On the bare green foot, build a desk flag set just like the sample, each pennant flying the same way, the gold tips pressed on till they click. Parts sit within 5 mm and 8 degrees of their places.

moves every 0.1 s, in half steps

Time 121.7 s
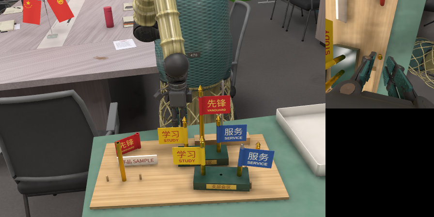C529 R501674525499600500512500599030e488518593

R500516503
R500510500
R500504500
hold
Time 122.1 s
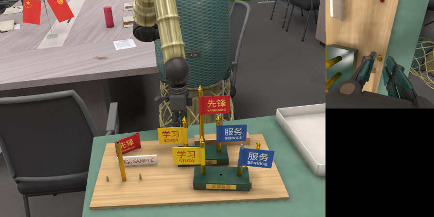C529 R501677526500600500512500599030e489519591

hold
R500510500
R500522500
R500530500
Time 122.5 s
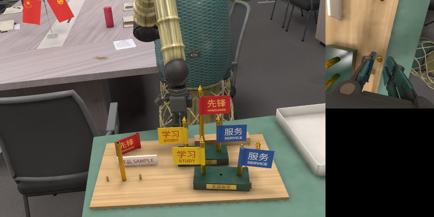C529 R501679526500600500512500599030e489520589

R500534500
R502532501
R500526500
R500516500
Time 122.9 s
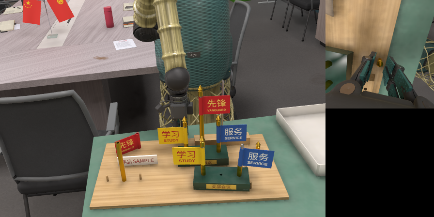C529 R502686526500600500512500599030e490524585

R500508500
hold
hold
R500498500500500500470
hold
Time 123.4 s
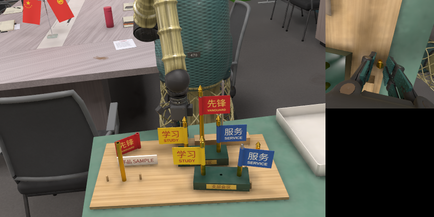C529 R501687526500600500512500599030e490525584

hold
hold
hold
hold
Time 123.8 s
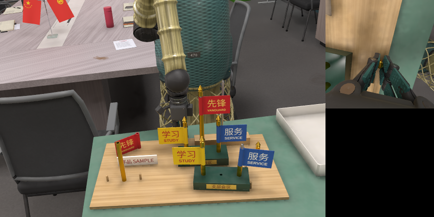C529 R501687526500600500512500599011e490525584

R502498501
R502488501
R500474500
R498452499
